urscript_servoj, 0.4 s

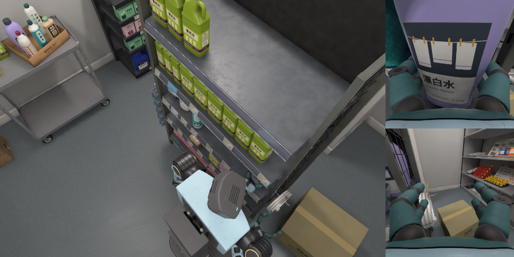R joints -41 33 -44 122 76 75 19, 292 -207 105, 95 -32 -1, -32 -95 0, 90, tips 19 -53 131, 19 53 131, -19 53 131, -19 -53 131. L joints -6 12 -56 93 86 58 12, 442 27 67, 100 1 0, 1 -100 0, 103, tips 19 59 131, 19 -60 131, -19 -58 131, -19 57 131. Torso joints 733. Base. Camera -169 -183 1655, 28 39 -88, 78 -62 -3
servoj([-0.7120, 0.5761, -0.7722, 2.1268, 1.3210, 1.3098, 0.3243]) # right
rq_move(50) # right
set_thumb([0.019, -0.053, 0.131]) # right
set_index([0.019, 0.053, 0.131]) # right
set_middle([-0.019, 0.053, 0.131]) # right
set_ring([-0.019, -0.053, 0.131]) # right
servoj([-0.0993, 0.2165, -0.9818, 1.6304, 1.5008, 1.0086, 0.2076]) # left
rq_move(19) # left
set_thumb([0.019, 0.059, 0.131]) # left
set_index([0.019, -0.060, 0.131]) # left
set_middle([-0.019, -0.058, 0.131]) # left
set_ring([-0.019, 0.057, 0.131]) # left
set_torso([0.733])
set_base([0.000, 0.000, 0.0000])

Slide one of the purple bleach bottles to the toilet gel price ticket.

servoj([-0.7130, 0.5766, -0.7729, 2.1267, 1.3194, 1.3112, 0.3255]) # right
rq_move(51) # right
set_thumb([0.019, -0.052, 0.131]) # right
servoj([-0.1071, 0.2224, -0.9759, 1.6605, 1.5106, 1.0018, 0.1849]) # left
rq_move(56) # left
set_thumb([0.019, 0.029, 0.133]) # left
set_index([0.019, -0.016, 0.131]) # left
set_middle([-0.019, -0.016, 0.131]) # left
set_ring([-0.019, 0.017, 0.131]) # left
set_base([0.000, 0.000, 0.0001])
